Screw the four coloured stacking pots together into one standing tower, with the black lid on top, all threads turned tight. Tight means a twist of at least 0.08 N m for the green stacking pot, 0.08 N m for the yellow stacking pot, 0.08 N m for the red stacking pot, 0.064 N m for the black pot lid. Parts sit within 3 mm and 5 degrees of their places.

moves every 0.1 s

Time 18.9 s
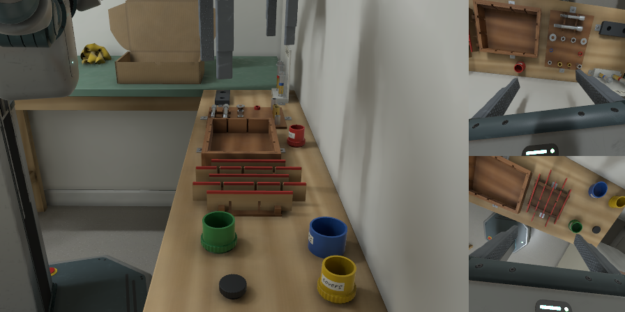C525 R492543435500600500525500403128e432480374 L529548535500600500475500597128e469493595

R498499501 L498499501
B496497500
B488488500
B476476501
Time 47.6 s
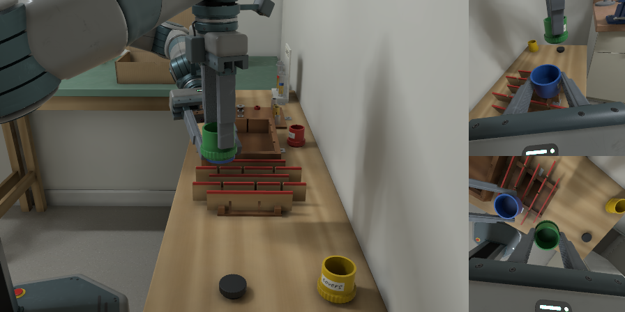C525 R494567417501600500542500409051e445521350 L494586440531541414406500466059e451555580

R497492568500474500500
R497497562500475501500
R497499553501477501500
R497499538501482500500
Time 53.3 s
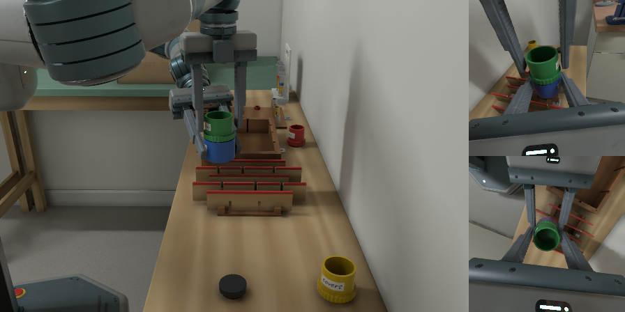C525 R493574443500600500594500534063e461516365 L494585439531541414406500466059e451555580

R499497501500435500500e501502500
R498497501500428500500
R498497501500426500500
R498498501500425500500
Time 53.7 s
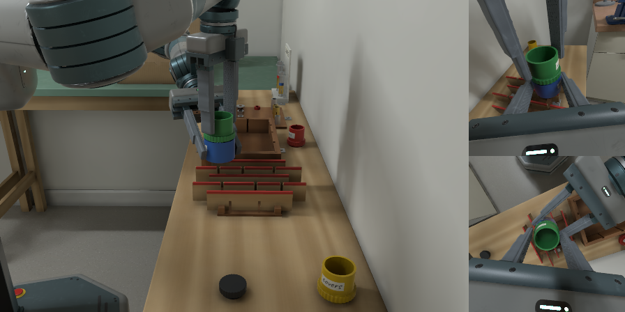C525 R493573443499600500544500590063e461517365 L494586440531541414406500466059e451555580

R499498501501424500500e501503501
R499499500501424500500
R499499500501424500500
R499499500500424500500
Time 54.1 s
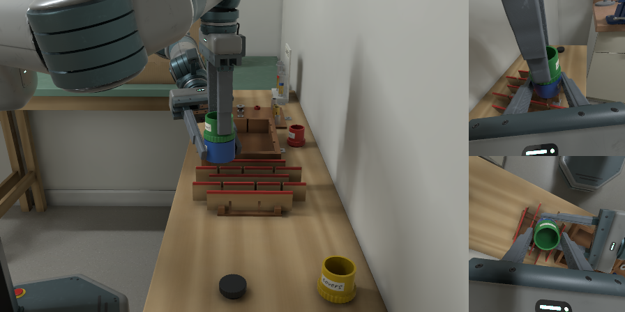C525 R493573443499600500463499593063e461518365 L494586440531541414406500466059e451555580

R499499501500424499500e502501503
R499499501500424499500
R498498501500424500500
R498498500500425500500
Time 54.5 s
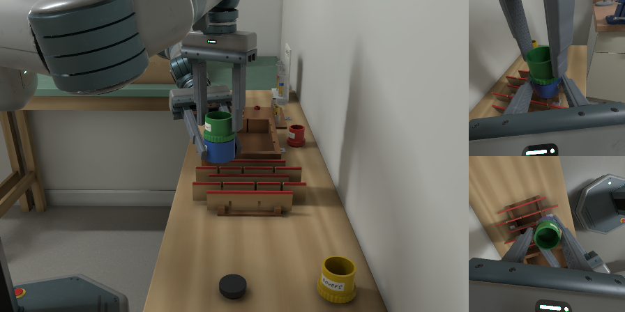C525 R493573443500600500406500535063e461519365 L494586440531541414406500466059e451555580

R498499500500425500500
R499499501500425500500e501504500
R499499501500424500500
R499499501500424500500
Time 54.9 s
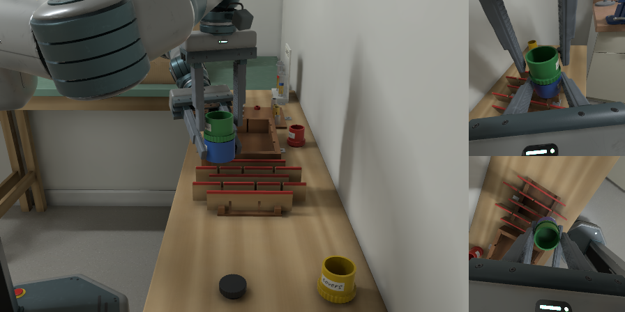C525 R493573443500600500411500454063e462520366 L494586440531541414406500466059e451555580

R499499501500425500500
R499499501500431500500e501503501
R499499501500440500486
hold
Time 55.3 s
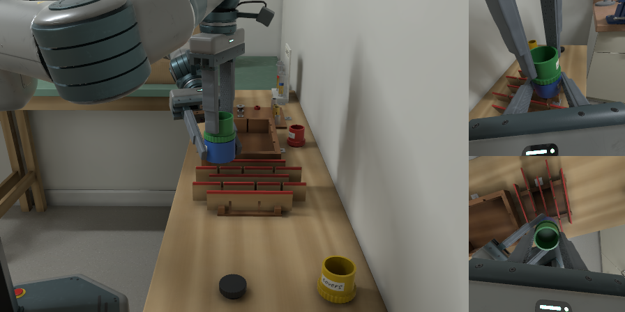C525 R493573443500600500465500406052e462521366 L494586440531541414406500466059e451555580

R498498501500484500500
R498498501500500500500
R498499501500509500497
R499499501500521500500
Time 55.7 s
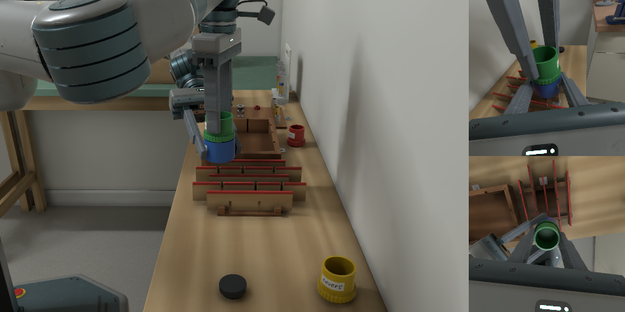C525 R493573443500600500467500405052e462521366 L494586440531541414406500466059e451555580

R499499501500535500500
R499499501500551500500e500497500
R499499501500563500500
R498499501500570500500
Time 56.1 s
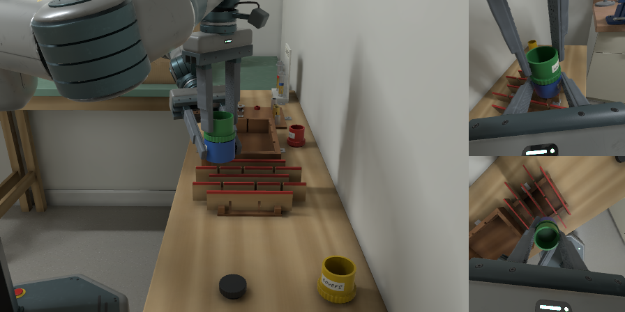C525 R493573443500600500423500436052e462521366 L494586440531541414406499466059e451555580

R498499501500574500500
R498499501500575500500e500498500
R499499501500576500500
R499499501500576500500
